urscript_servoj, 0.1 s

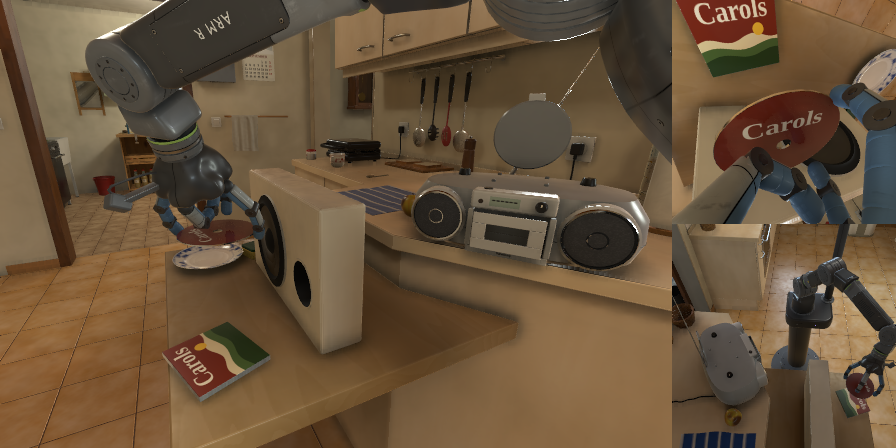R joints -26 35 10 69 145 -67 -103, 615 245 228, 41 -25 -87, 74 -46 49, 3, tips 0 27 98, 65 0 148, 0 46 146, -66 1 149. Camera 84 299 399, 85 -42 -31, -45 -90 0
servoj([-0.4466, 0.6171, 0.1827, 1.2009, 2.5257, -1.1712, -1.7990])
rq_move(249)
set_thumb([0.000, 0.027, 0.098])
set_index([0.065, 0.000, 0.148])
set_middle([0.000, 0.046, 0.146])
set_ring([-0.066, 0.001, 0.149])

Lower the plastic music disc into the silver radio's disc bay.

servoj([-0.4320, 0.5197, 0.1731, 1.1403, 2.5727, -1.3339, -1.8412])
set_index([0.059, 0.000, 0.149])
set_middle([0.000, 0.047, 0.146])
set_ring([-0.059, 0.000, 0.150])
